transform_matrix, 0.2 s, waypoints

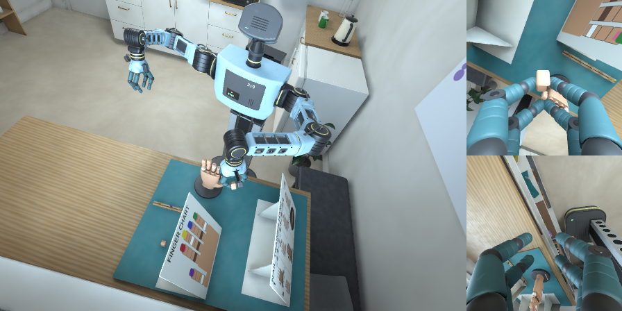R 283 -442 290, 17 13 -98, -98 15 -15, 31, tips 19 -24 131, 19 24 131, -19 23 131, -19 -24 131. L 512 161 302, -8 6 -100, 66 -75 -9, 11, tips 19 12 130, 19 -15 130, -19 -5 130, -19 4 130. Base. Camera 970 275 1051, -59 -17 -79, -45 88 15
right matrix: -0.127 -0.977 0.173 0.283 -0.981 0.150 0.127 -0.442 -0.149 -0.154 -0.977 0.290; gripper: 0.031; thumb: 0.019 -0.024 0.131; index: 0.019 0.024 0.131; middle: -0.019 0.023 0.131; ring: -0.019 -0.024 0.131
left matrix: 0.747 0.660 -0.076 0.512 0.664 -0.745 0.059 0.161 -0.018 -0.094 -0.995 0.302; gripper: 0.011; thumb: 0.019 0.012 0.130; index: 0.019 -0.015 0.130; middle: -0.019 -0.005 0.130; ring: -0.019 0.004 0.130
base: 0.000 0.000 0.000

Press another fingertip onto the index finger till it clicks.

right matrix: -0.127 -0.977 0.174 0.283 -0.981 0.149 0.126 -0.442 -0.149 -0.155 -0.977 0.290; gripper: 0.032; middle: -0.019 0.024 0.131
left matrix: 0.960 0.251 -0.125 0.500 0.259 -0.964 0.054 0.143 -0.107 -0.085 -0.991 0.288; gripper: 0.000; thumb: 0.019 -0.012 0.117; index: 0.020 0.025 0.099; middle: -0.019 0.033 0.099; ring: -0.019 -0.034 0.098
